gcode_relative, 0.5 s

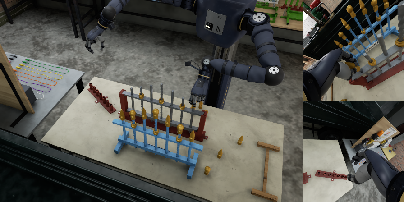R 657 -423 425, 0 0 -100, 90 -43 0, 40, tips 15 19 124, 24 74 125, 6 74 125, -10 41 66, -22 40 59. L 491 158 268, 9 2 -100, -95 -29 -9, 5, tips 12 -39 121, 24 -56 124, 4 -62 125, -10 -43 56, -22 -41 51. Base. Camera 1342 652 1252, -51 -48 -71, -68 73 -1

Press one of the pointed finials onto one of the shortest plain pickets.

T1 G91 G1 X0.3 Y0.9 Z-0.6 A0.0 B0.0 C0.0 S40.1
T2 G91 G1 X-1.5 Y-0.4 Z21.8 A-0.3 B0.2 C-0.2 S0.0
T2 M100 (thumb) -3.3 16.7 12.3
T2 M100 (index) 2.3 -7.8 5.3
T2 M100 (middle) 0.6 -9.2 6.8
M100 (base) -0.1 0.0 0.0
